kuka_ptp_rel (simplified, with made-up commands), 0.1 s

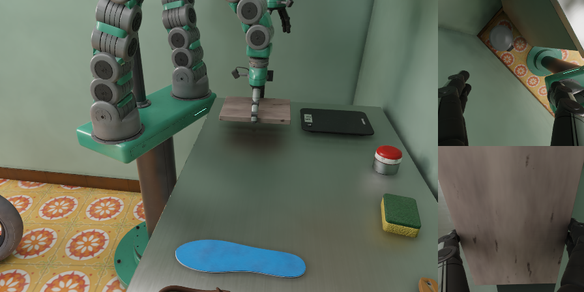R joints -20 5 -8 26 18 21 -97, 478 7 962, -1 0 -100, -39 92 1, 126, tips 0 -85 139, 12 88 138, -12 88 138. L joints 12 -4 22 24 -43 33 62, 332 433 1119, 0 0 -100, -36 -93 0, 126, tips 0 75 145, 12 -74 147, -12 -74 147. Camera 932 -916 1421, -47 72 -50, 84 54 -1

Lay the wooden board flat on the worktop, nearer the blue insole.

R: PTP_REL {A1 2.23, A2 0.12, A3 0.77, A4 -0.09, A5 -1.70, A6 -0.02, A7 -1.77}
